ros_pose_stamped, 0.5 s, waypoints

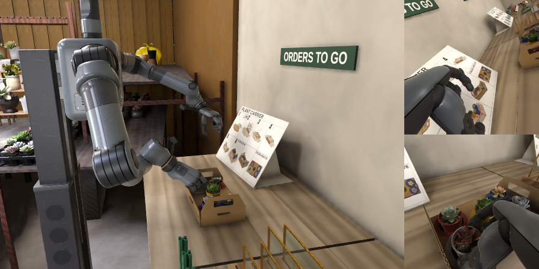R 381 -81 54, 40 41 -82, 64 -76 -7, 30, tips 17 14 123, 26 76 125, 6 45 63, -14 43 57. L 528 249 165, 13 -27 -95, -57 76 -30, 39, tips 17 -9 116, 27 -84 117, 6 -43 74, -13 -40 67. Base. Camera 178 -1102 540, 21 94 -26, 98 -22 -1
right_pose: {position: {x: 0.3810, y: -0.0811, z: 0.0541}, orientation: {x: -0.899, y: -0.317, z: -0.271, w: 0.134}}
right_gripper: {position: 0.0304}
right_thumb: {thumb_x: 0.0166, thumb_y: 0.0137, thumb_z: 0.1233}
right_index: {index_x: 0.0262, index_y: 0.0759, index_z: 0.1249}
right_middle: {middle_x: 0.0056, middle_y: 0.0452, middle_z: 0.0633}
right_ring: {ring_x: -0.0135, ring_y: 0.0427, ring_z: 0.0567}
left_pose: {position: {x: 0.5281, y: 0.2491, z: 0.1648}, orientation: {x: -0.308, y: 0.939, z: -0.152, w: 0.019}}
left_gripper: {position: 0.0387}
left_thumb: {thumb_x: 0.0174, thumb_y: -0.0087, thumb_z: 0.1155}
left_index: {index_x: 0.0272, index_y: -0.0844, index_z: 0.1166}
left_middle: {middle_x: 0.0056, middle_y: -0.0434, middle_z: 0.0745}
left_ring: {ring_x: -0.0131, ring_y: -0.0405, ring_z: 0.0669}
base: {forward: 0.0000, left: 0.0000, turn_left: 0.000}

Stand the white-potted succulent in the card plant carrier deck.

right_pose: {position: {x: 0.3810, y: -0.0812, z: 0.0529}, orientation: {x: -0.899, y: -0.318, z: -0.270, w: 0.133}}
right_gripper: {position: 0.0380}
right_thumb: {thumb_x: 0.0169, thumb_y: 0.0077, thumb_z: 0.1235}
right_index: {index_x: 0.0264, index_y: 0.0812, index_z: 0.1251}
right_middle: {middle_x: 0.0056, middle_y: 0.0452, middle_z: 0.0632}
right_ring: {ring_x: -0.0135, ring_y: 0.0428, ring_z: 0.0567}
left_pose: {position: {x: 0.5284, y: 0.2492, z: 0.1650}, orientation: {x: -0.308, y: 0.939, z: -0.152, w: 0.019}}
left_gripper: {position: 0.0385}
left_thumb: {thumb_x: 0.0174, thumb_y: -0.0085, thumb_z: 0.1155}
left_index: {index_x: 0.0269, index_y: -0.0844, index_z: 0.1167}
left_middle: {middle_x: 0.0056, middle_y: -0.0434, middle_z: 0.0746}
left_ring: {ring_x: -0.0132, ring_y: -0.0406, ring_z: 0.0664}
base: {forward: -0.0001, left: 0.0000, turn_left: 0.000}
